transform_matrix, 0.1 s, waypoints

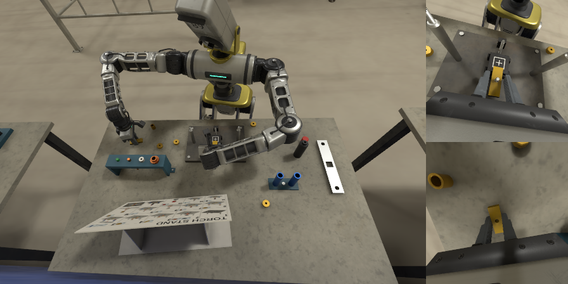R 372 -379 13, 0 0 -100, 90 43 0, 21. L 351 32 65, -69 -14 -71, -19 98 0, 31. Base. Camera 781 183 800, -51 -19 -84, -24 97 -7
right matrix: -0.433 0.901 -0.002 0.372 0.901 0.433 -0.001 -0.379 0.000 -0.002 -1.000 0.013; gripper: 0.021
left matrix: -0.697 -0.192 -0.691 0.351 -0.134 0.981 -0.137 0.032 0.704 -0.002 -0.710 0.065; gripper: 0.031
base: 0.000 0.000 0.000

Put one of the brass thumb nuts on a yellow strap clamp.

right matrix: -0.433 0.901 -0.005 0.370 0.901 0.433 0.002 -0.377 0.004 -0.004 -1.000 0.027; gripper: 0.011
left matrix: -0.696 -0.207 -0.688 0.352 -0.145 0.978 -0.148 0.033 0.704 -0.003 -0.711 0.078
